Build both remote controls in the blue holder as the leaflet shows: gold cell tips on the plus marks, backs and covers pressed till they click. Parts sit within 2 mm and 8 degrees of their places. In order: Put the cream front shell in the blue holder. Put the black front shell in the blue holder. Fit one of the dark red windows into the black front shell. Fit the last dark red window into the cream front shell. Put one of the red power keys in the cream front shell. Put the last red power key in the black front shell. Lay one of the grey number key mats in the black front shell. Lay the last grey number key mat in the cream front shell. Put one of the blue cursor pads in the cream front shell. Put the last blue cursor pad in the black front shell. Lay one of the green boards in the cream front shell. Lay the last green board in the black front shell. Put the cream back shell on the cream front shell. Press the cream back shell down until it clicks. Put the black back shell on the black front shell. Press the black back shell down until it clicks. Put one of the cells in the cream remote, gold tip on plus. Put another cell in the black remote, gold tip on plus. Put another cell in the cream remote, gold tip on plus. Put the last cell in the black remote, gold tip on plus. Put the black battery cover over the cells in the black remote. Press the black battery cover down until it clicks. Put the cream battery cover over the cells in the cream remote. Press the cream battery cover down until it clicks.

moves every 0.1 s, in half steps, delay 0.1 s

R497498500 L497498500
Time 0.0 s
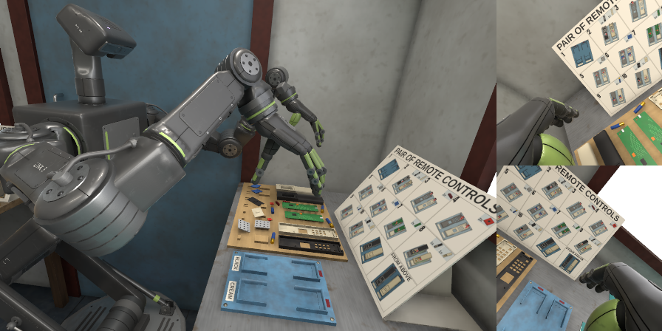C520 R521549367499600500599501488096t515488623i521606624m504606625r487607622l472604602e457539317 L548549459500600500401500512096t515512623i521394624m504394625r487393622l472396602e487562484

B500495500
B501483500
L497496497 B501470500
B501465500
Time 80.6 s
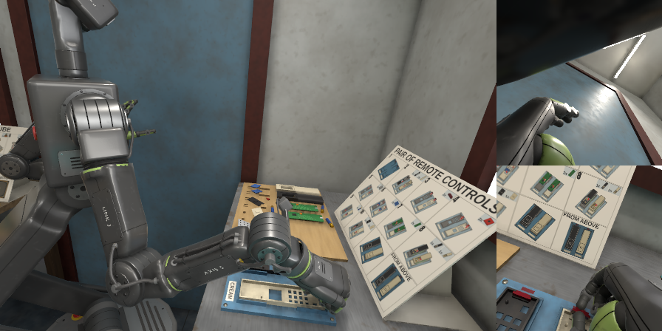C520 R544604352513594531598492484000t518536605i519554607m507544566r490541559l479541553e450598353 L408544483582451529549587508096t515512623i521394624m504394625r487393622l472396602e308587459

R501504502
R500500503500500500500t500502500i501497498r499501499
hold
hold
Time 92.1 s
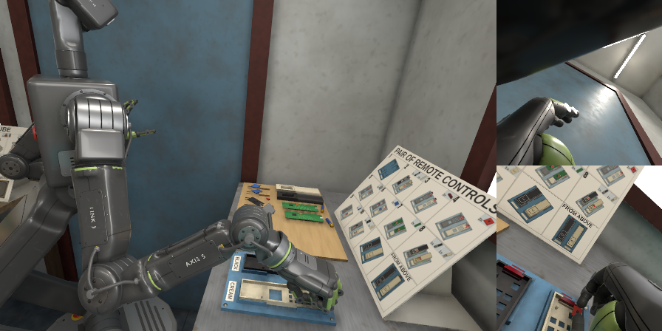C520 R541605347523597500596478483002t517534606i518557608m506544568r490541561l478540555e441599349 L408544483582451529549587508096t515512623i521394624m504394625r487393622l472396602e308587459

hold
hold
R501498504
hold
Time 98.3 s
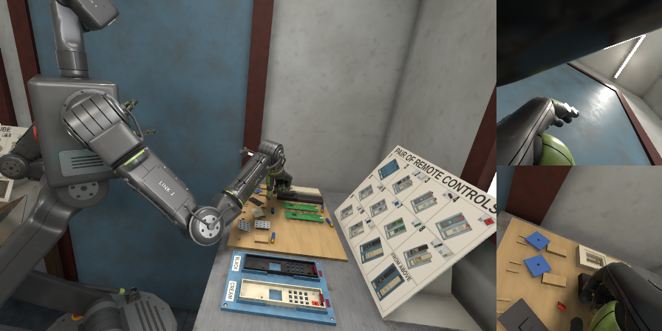C520 R528602458499600500548501588010t517529606i518565608m506544574r490540566l478539559e477588385 L408544483582451529549587508096t515512623i521394624m504394625r487393622l472396602e308587459

hold
R500498500
R498500501
R490502504
R480504507
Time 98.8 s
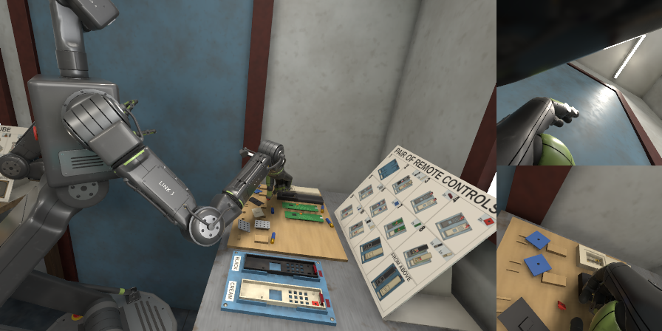C520 R528602458499600500548501588010t517529606i518565608m506544574r490540566l478539559e477588385 L408544483582451529549587508096t515512623i521394624m504394625r487393622l472396602e308587459

R478508509
R484512506
R493514504
R498514501
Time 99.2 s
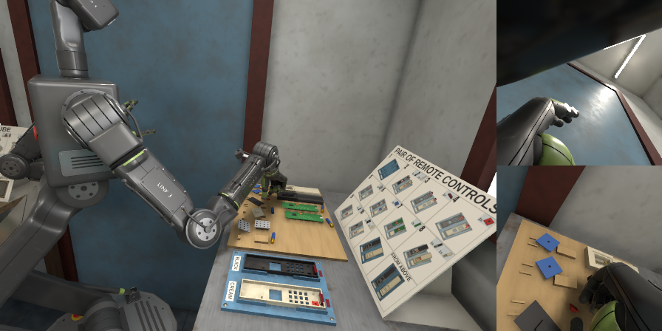C520 R524605459499600500548501588010t517529606i518565608m506544574r490540566l478539559e475590384 L408544483582451529549587508096t515512623i521394624m504394625r487393622l472396602e308587459

R500510500
R500506500
hold
hold
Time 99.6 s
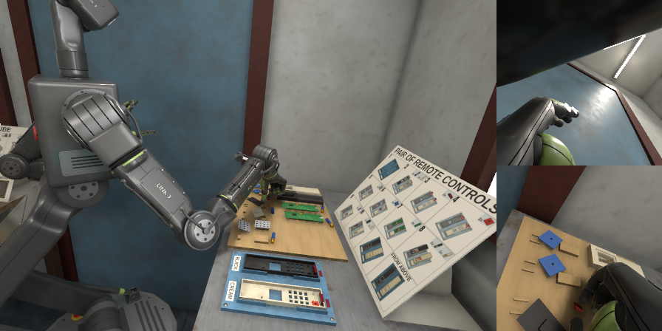C520 R524607459499600500548501588010t517529606i518565608m506544574r490540566l478539559e474590384 L408544483582451529549587508096t515512623i521394624m504394625r487393622l472396602e308587459

hold
R499500498
R499500496
R496500493
R496498493
R499496498
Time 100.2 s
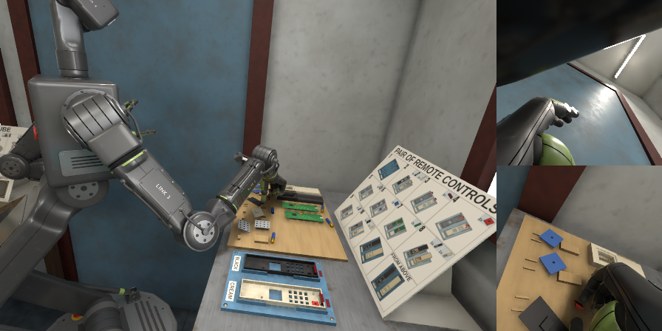C520 R524607458499600500548501588010t517529606i518565608m506544574r490540566l478539559e474591383 L408544483582451529549587508096t515512623i521394624m504394625r487393622l472396602e308587459

R503490503
R508480503501500502500
R514474501503502503500
R521480500503504503500
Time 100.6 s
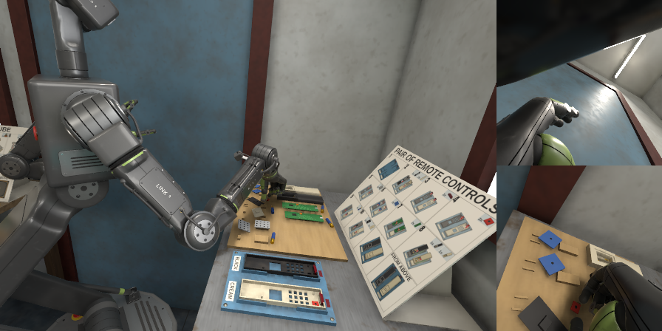C520 R525604458498600500549500587010t517529606i518565608m506544574r490540566l478539559e476589384 L408544483582451529549587508096t515512623i521394624m504394625r487393622l472396602e308587459

R526490499501506504500
R517496498
hold
R500498500
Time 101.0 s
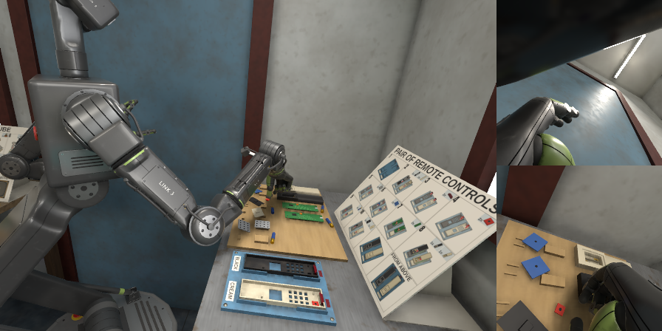C520 R529602458496600501551501586010t517529606i518565608m506544574r490540566l478539559e478588385 L408544483582451529549587508096t515512623i521394624m504394625r487393622l472396602e308587459

hold
R498498501500502500500
R497500500501516502500
R494500500503534503500
R493500498504554505500
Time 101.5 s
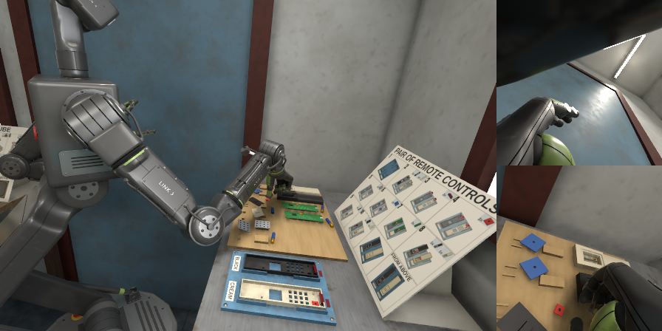C520 R528602458496600502558501581010t517529606i518565608m506544574r490540566l478539559e476589386 L408544483582451529549587508096t515512623i521394624m504394625r487393622l472396602e308587459

R492500497505568503500
R489500496505574503500
R486500496505576503500
R489500496504576502500e478510530
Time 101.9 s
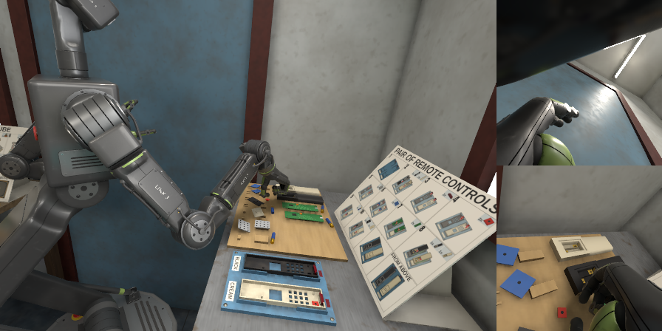C520 R526602457495599509590501543010t517529606i518565608m506544574r490540566l478539559e468594391 L408544483582451529549587508096t515512623i521394624m504394625r487393622l472396602e308587459

R489500496504576502500e496500522
R489500496506576500500e506492519
R487500498506574500500e508490525
R490500498504566499500e499492535
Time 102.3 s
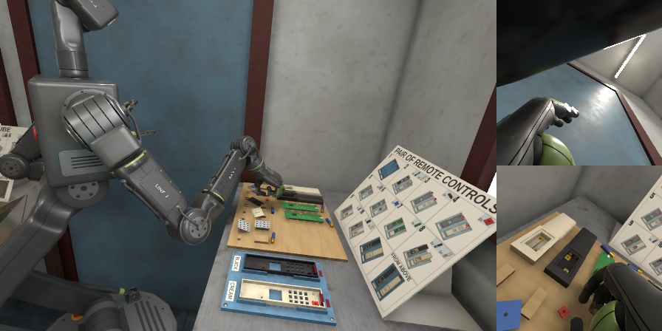C520 R524603456501599514599501487010t517529606i518565608m506544574r490540566l478539559e468594396 L408544483582451529549587508096t515512623i521394624m504394625r487393622l472396602e308587459

R490500498504554499500e489498539
R493498498503540500500
R496500498502528499500
R499500498500516500500
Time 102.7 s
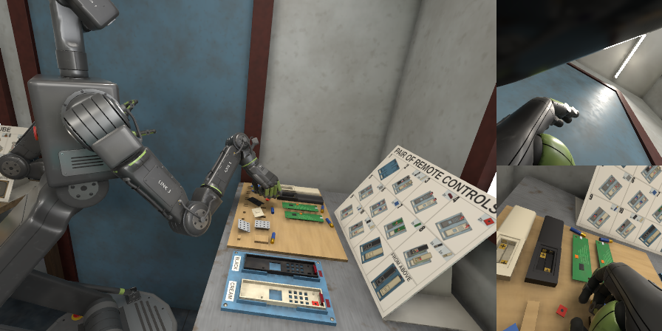C520 R522602456508599515588501452010t517529606i518565608m506544574r490540566l478539559e466593403 L408544483582451529549587508096t515512623i521394624m504394625r487393622l472396602e308587459

hold
hold
hold
hold
R506504510
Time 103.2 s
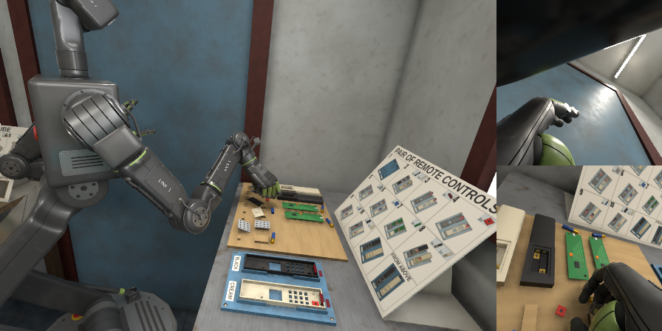C520 R522603456508599515585501448010t517529606i518565608m506544574r490540566l478539559e466593404 L408544483582451529549587508096t515512623i521394624m504394625r487393622l472396602e308587459

R512510519
R512516519
R509516513
R504516505
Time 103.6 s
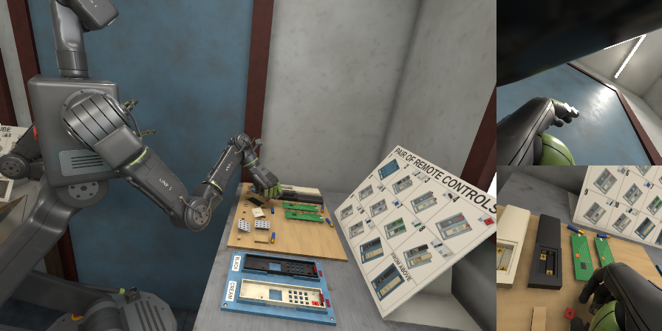C520 R524605459508599515585501448010t517529606i518565608m506544574r490540566l478539559e466592406 L408544483582451529549587508096t515512623i521394624m504394625r487393622l472396602e308587459

R501514502
R500510500
R500506500
hold
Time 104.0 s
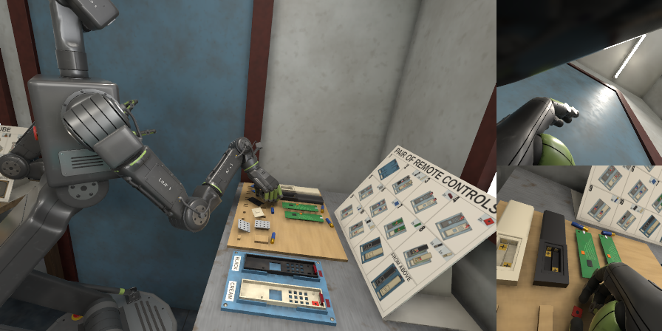C520 R524608460508599515585501448010t517529606i518565608m506544574r490540566l478539559e465593405 L408544483582451529549587508096t515512623i521394624m504394625r487393622l472396602e308587459

hold
hold
Rt500505500i500494500
hold
Ri500494500
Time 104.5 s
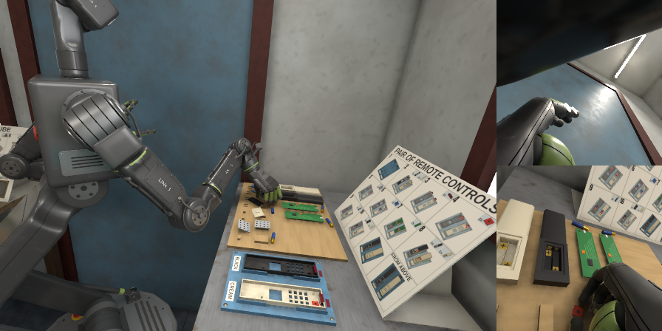C520 R524608460508599515585501448004t517533606i518560608m506544574r490540566l478539559e465593405 L408544483582451529549587508096t515512623i521394624m504394625r487393622l472396602e308587459

Rt500502500i501494500
Ri501494500
Rt500498499i500498498
Rt500500498m500500498r500500498l501500498
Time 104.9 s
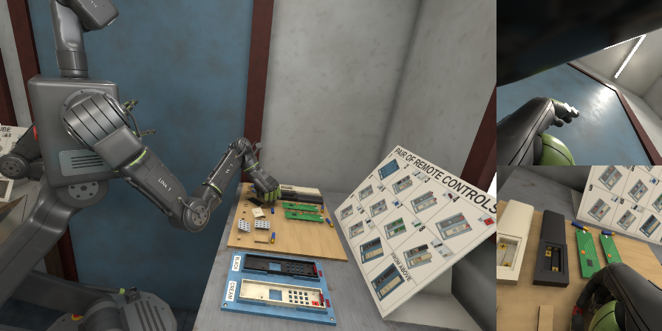C520 R524608460508599515585501448002t517533607i519556609m506544574r490540566l478539559e465593405 L408544483582451529549587508096t515512623i521394624m504394625r487393622l472396602e308587459

Rt501503498i501497498m500500497r500500497
Rm500500497r500500497l501500497
Rm500500497r500500497
Rt500502499i500497499r500501498l500501498
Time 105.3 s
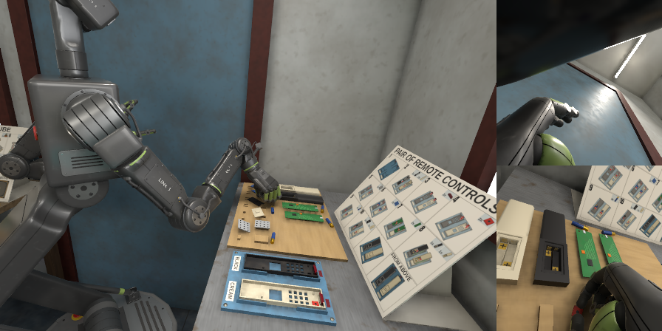C520 R524608460508599515585501448001t518534606i519557608m506544570r490540563l479539556e465593405 L408544483582451529549587508096t515512623i521394624m504394625r487393622l472396602e308587459

Rm500500498r500501498
hold
R502496499
R502490499
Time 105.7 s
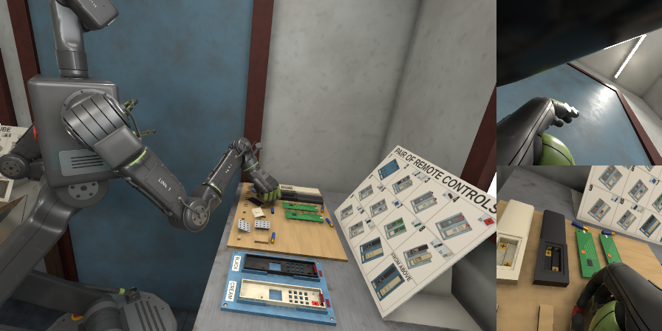C520 R524608460508599515585501448001t518534607i519556608m506544568r490541561l479540555e465593405 L408544483582451529549587508096t515512623i521394624m504394625r487393622l472396602e308587459

R502484499
R500480500
R500476500
R500480500
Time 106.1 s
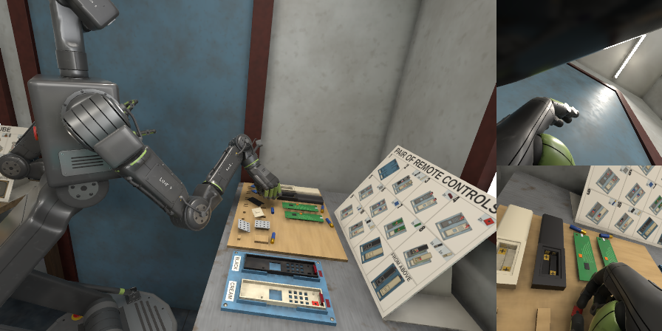C520 R524604460508599515585501448001t518534607i519556608m506544568r490541561l479540555e466592406 L408544483582451529549587508096t515512623i521394624m504394625r487393622l472396602e308587459

hold
hold
hold
R504478480499496498500
R510460457497494497500
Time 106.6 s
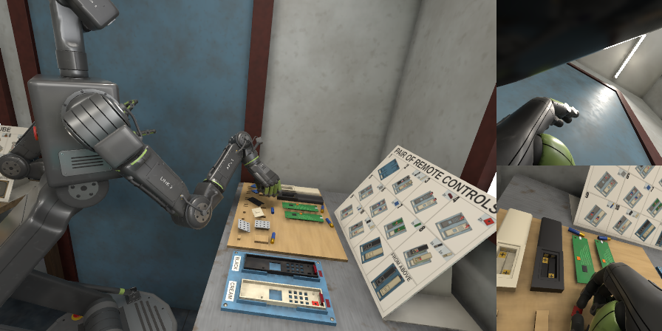C520 R524602459508599515586501448001t518534607i519556608m506544568r490541561l479540555e467591406 L408544483582451529549587508096t515512623i521394624m504394625r487393622l472396602e308587459

R516458424499490496500e524502439
R519466398498488494500
R522476382496486495500
R523484381496486495500
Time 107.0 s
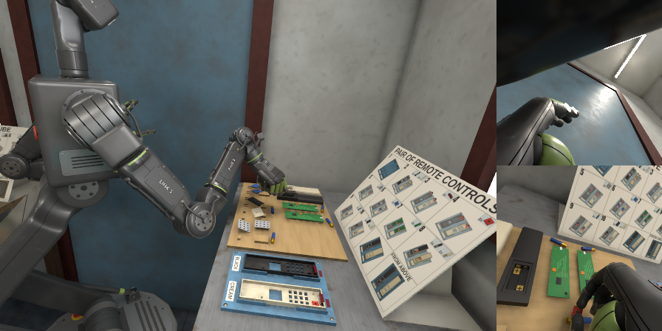C520 R528594441511598514589496455001t518534607i519556608m506544568r490541561l479540555e471593389 L408544483582451529549587508096t515512623i521394624m504394625r487393622l472396602e308587459

R524488383496486493500
R524492383496486493500e486500384
R524498383496486493500
R523500381496486493500
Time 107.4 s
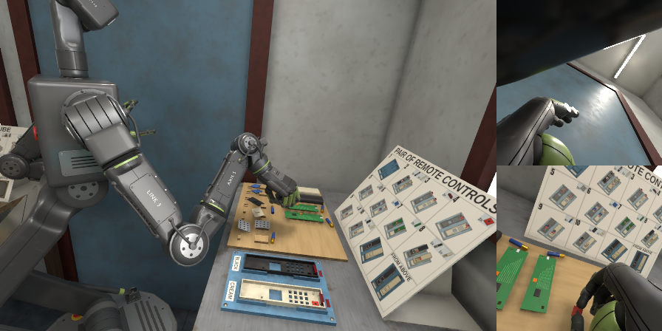C520 R533592415514598513593491465001t518534607i519556608m506544568r490541561l479540555e468593365 L408544483582451529549587508096t515512623i521394624m504394625r487393622l472396602e308587459

R522504382496484493500
R523508384496484493500
R524516385496486493500
R524522388499488493500
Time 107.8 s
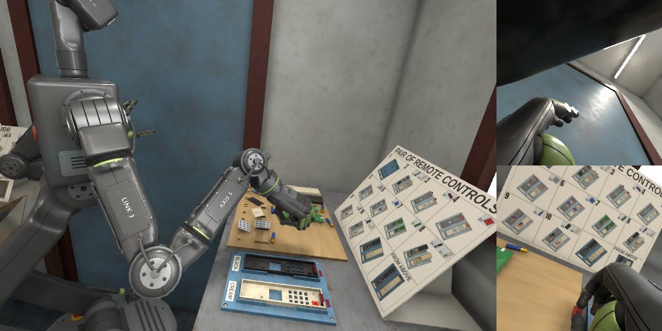C520 R538594389518598513596485477001t518534607i519556608m506544568r490541561l479540555e456591344 L408544483582451528549587508096t515512623i521394624m504394625r487393622l472396602e308587459

R520530402499488493500
R515536420498490494500
R510540454
R505538482499498498500
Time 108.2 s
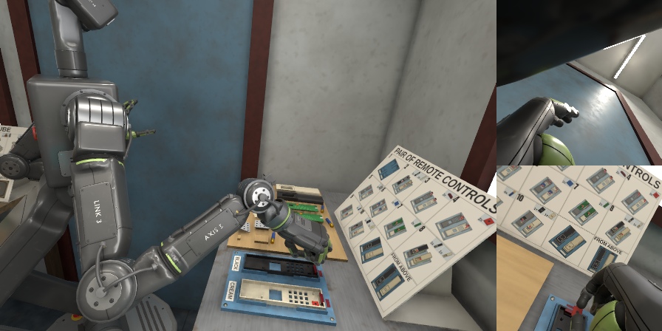C520 R542601369521597513597481485001t518534607i519556608m506544568r490541561l479540555e446590335 L408544483582451529549587508096t515512623i521394624m504394625r487393622l472396602e308587459

R502522499
hold
R500500503
hold
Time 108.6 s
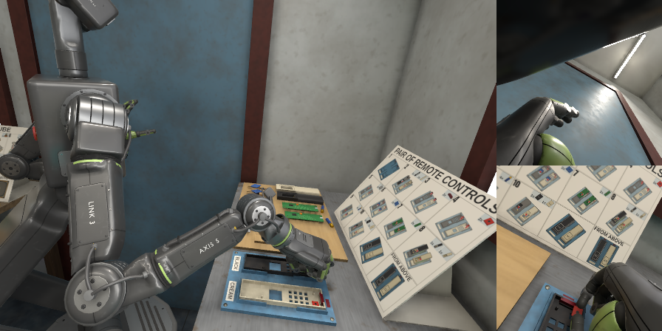C520 R543605368521597513597481486001t518534607i519556608m506544568r490541561l479540555e444590336 L408544483582451529549587508096t515512623i521394624m504394625r487393622l472396602e308587459

hold
R498502504497502500500
R498506504496504498500
R498506504497502500500
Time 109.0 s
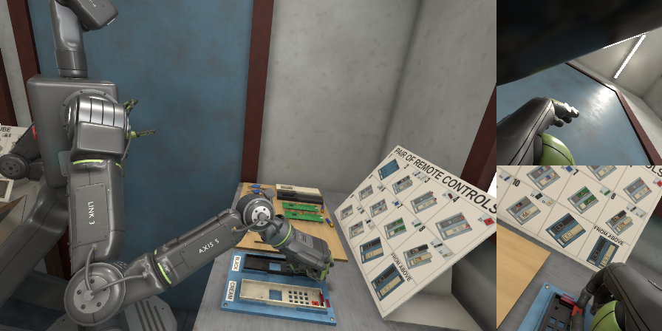C520 R542606368522597512597480485001t518534607i519556608m506544568r490541561l479540555e444591336 L408544483582451529549587508096t515512623i521394624m504394625r487393622l472396602e308587459

hold
R501500502
hold
hold
hold
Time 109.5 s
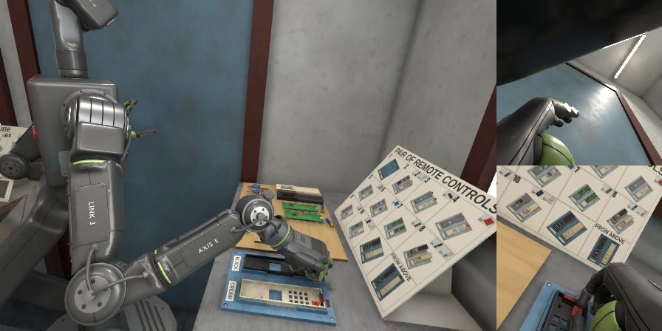C520 R542606368522597511597480485001t518534607i519556608m506544568r490541561l479540555e444591337 L408544483582451529549587508096t515512623i521394624m504394625r487393622l472396602e308587459

Rt500501499i500499500
Rt501500500i500499500
Rt500498500i500502500
Rt500495501i500505500
Rt499495500i499505500
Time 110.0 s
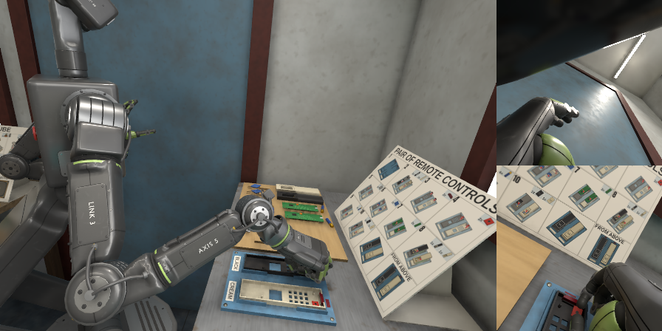C520 R542606368522597511597480485003t518532607i519557608m506544568r490541561l479540555e444591336 L408544483582451529549587508096t515512623i521394624m504394625r487393622l472396602e308587459

hold
Rt500498499
Ri500501500
R500498503t500499500
R500494503
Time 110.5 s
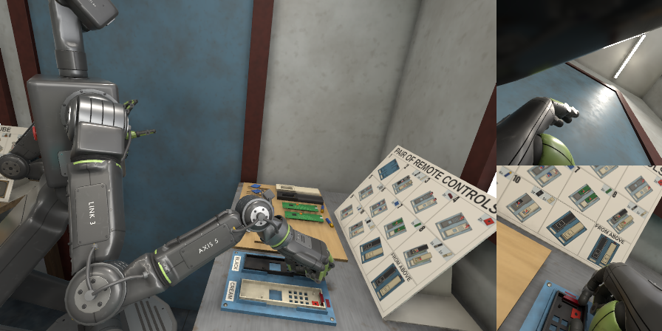C520 R542606368522597511597480485010t518528606i518562608m506544568r490541561l479540555e444591336 L408544483582451529549587508096t515512623i521394624m504394625r487393622l472396602e308587459

R500486500
R500476497t500501500i500501500
R498476491t500503500i500502500m500500503r500500502l500500502
R498482486m500500504r500499503
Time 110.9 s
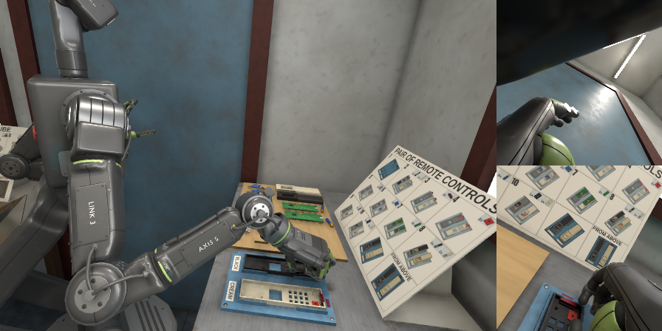C520 R542603367522597511597480485010t518528607i518563608m506544568r490541561l479540555e444590335 L408544483582451529549587508096t515512623i521394624m504394625r487393622l472396602e308587459

R498490486m500500504r500499503
R500496494m500500503r500500502l500500502
Rr500500502
hold
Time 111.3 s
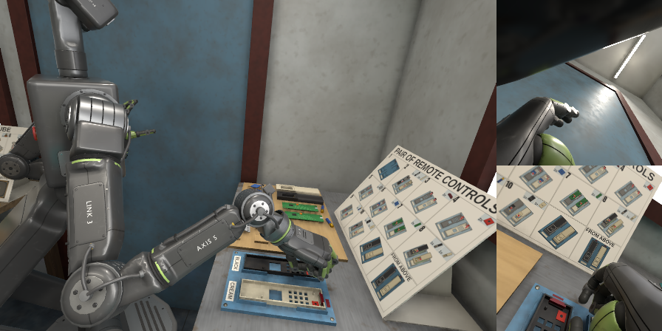C520 R542602365522597511597480485008t518530607i518564608m506543573r490540565l478540558e444589334 L408544483582451529549587508096t515512623i521394624m504394625r487393622l472396602e308587459

Rl500499501
R498484507t498489500i498511499
R493460517500500503500t498486502i498515501
R480448544501498504500t498488502i498513501
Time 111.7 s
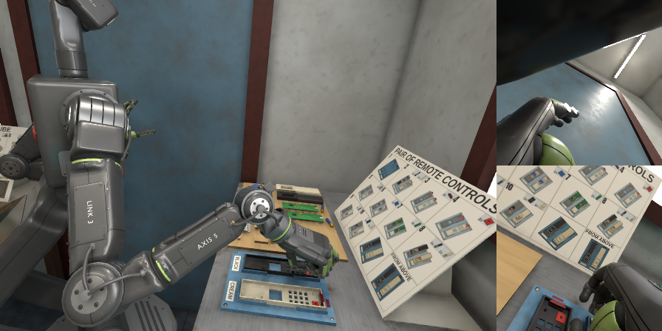C520 R541598366521597511597481485022t516522607i516573608m506543574r490540566l478539559e446588334 L408544483582451529549587508096t515512623i521394624m504394625r487393622l472396602e308587459

R461456580502498509500t499492501e535490506
R449470606503496513500
R446484614505496514500t500498500
R445498616505496514500
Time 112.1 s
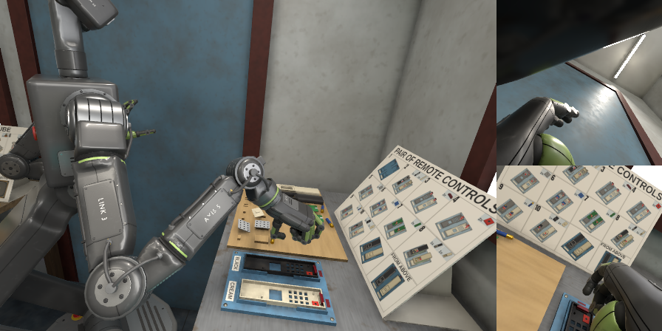C520 R531591386513598514598489486032t516514608i516579609m506543574r490540566l478539559e455588338 L408544483582451529549587508096t515512623i521394624m504394625r487393622l472396602e308587459

R443508614503494516500
R449516606503494513500
R457526591502496511500
R469534567502498509500
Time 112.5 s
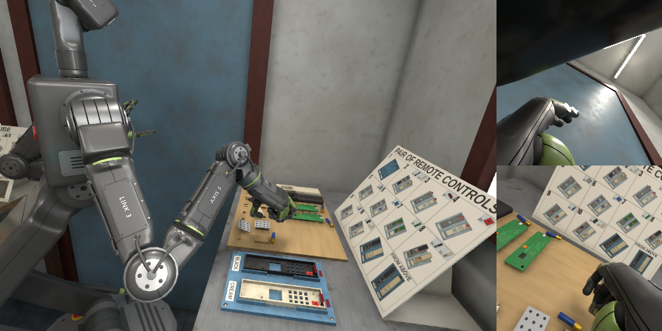C520 R520595408503599516599498489032t516514609i516579609m506543574r490540566l478539559e461592350 L408544483582451529549587508096t515512623i521394624m504394625r487393622l472396602e308587459

R482536540
R492528518501498502500
R497514505
hold
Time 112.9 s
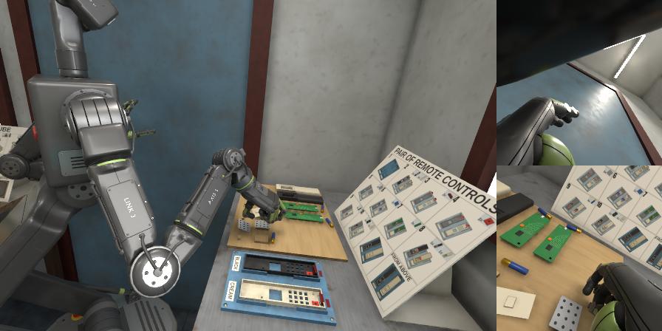C520 R517600413501598517600500490032t516514609i516579609m506543574r490540566l478539559e459594353 L408544483582451529549587508096t515512623i521394624m504394625r487393622l472396602e308587459

R501500502
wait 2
R502512509498500501500
R502526514
R502526511
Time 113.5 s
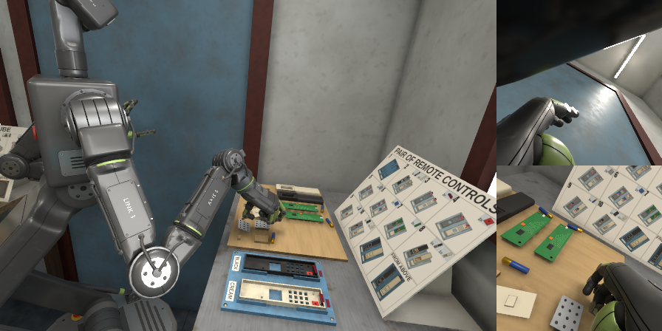C520 R517602414501599517600501491032t516514609i516579609m506543574r490540566l478539559e458595353 L408544483582451529549587508096t515512623i521394624m504394625r487393622l472396602e308587459

R501518504
R501510502
R501506502
hold
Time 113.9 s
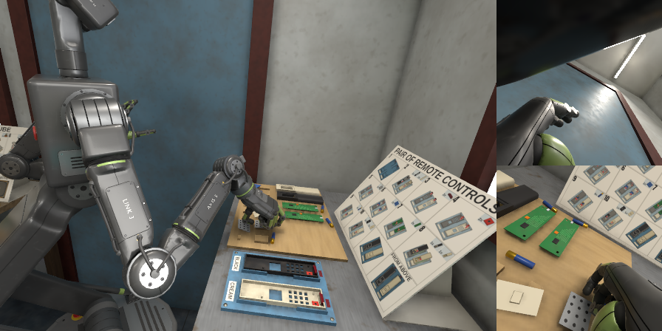C520 R517606415501599517600501490032t516514609i516579609m506543574r490540566l478539559e456595353 L408544483582451529549587508096t515512623i521394624m504394625r487393622l472396602e308587459

hold
hold
Rt501505498i501495499
hold
Rt500504498
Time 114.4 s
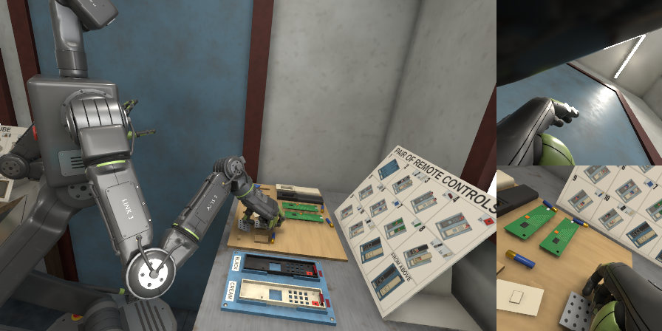C520 R517606415501599517600501490027t517518607i516576608m506543574r490540566l478539559e456595353 L408544483582451529549587508096t515512623i521394624m504394625r487393622l472396602e308587459

Rt500505499i501494499
Rt499500500i500499499
Rt500502500i500497499m500500499r500501499l501500499
Rm500500497r500500497l501500497
hold
Rt500503499m500500497r500500497
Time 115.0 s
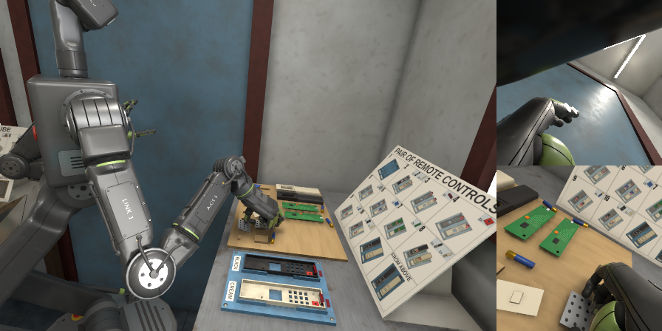C520 R517606415501599517600501490024t516519607i516574608m506544572r490540564l479539557e456595353 L408544483582451529549587508096t515512623i521394624m504394625r487393622l472396602e308587459

Rm500500497r500501498l500501498
R500498503m500500497r500501498
R501496502
R501492502
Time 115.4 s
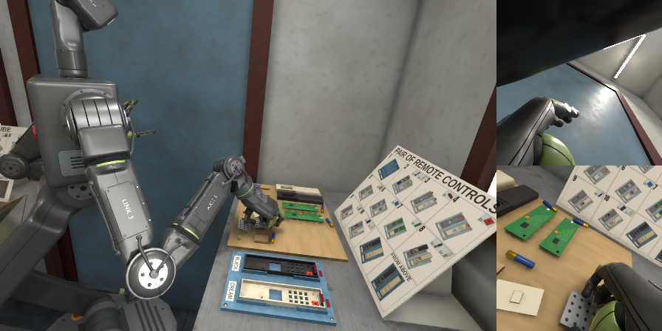C520 R517606415501599517600501490024t516520606i516574608m506544568r491541561l479540555e456595353 L408544483582451529549587508096t515512623i521394624m504394625r487393622l472396602e308587459

R501484502
R500478503r499501499l500500499
R500476503
R501480502e516492500
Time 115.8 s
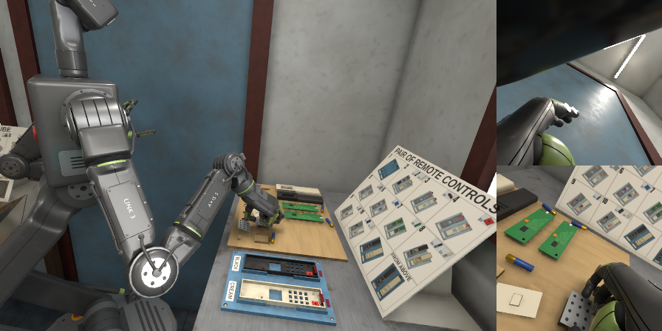C520 R517603415501599517600501490024t516520606i516574608m506544568r490541560l479540554e459595354 L408544483582451529549587508096t515512623i521394624m504394625r487393622l472396602e308587459

hold
hold
hold
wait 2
R500500503
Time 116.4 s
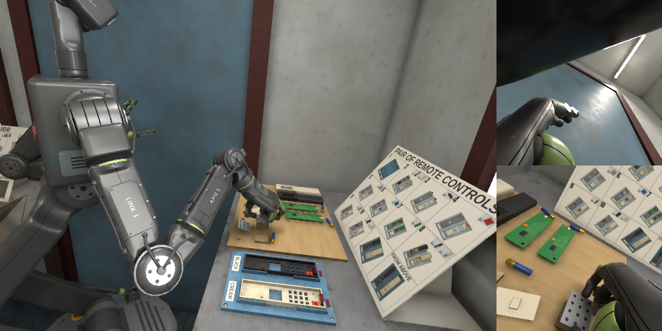C520 R517601415501599517600501490024t516520606i516574608m506544568r490542560l478540554e460594354 L408544483582451529549587508096t515512623i521394624m504394625r487393622l472396602e308587459

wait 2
R508480488
R515460468
R526456439
R534466414
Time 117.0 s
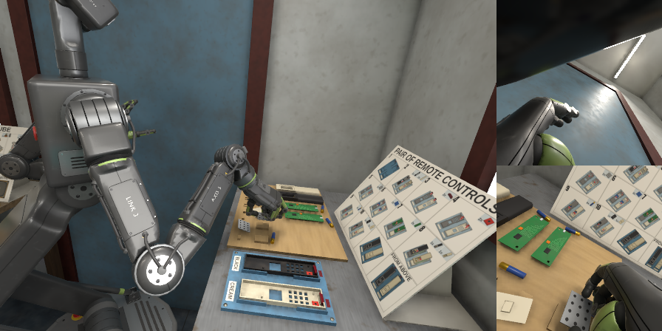C520 R519596410501599517600501491024t516520606i516574608m506544568r490542560l478540554e462591350 L408544483582451529549587508096t515512623i521394624m504394625r487393622l472396602e308587459

R539482399499502498500
R540494398
R542508399
R539522405
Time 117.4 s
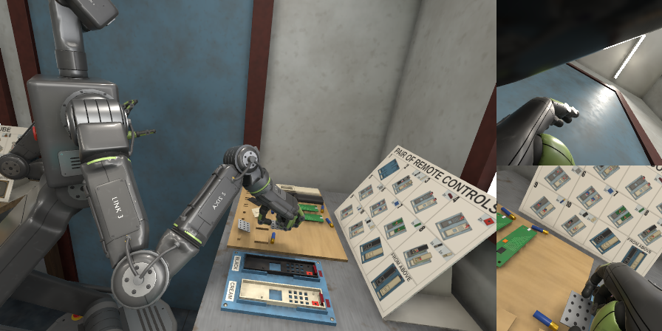C520 R528593388502599517599500490024t516520606i516574608m506544568r490542560l478540554e456587338 L408544483582451529549587508096t515512623i521394624m504394625r487393622l472396602e308587459

R532536421497502497500
R523546445
R513546470
R505536490
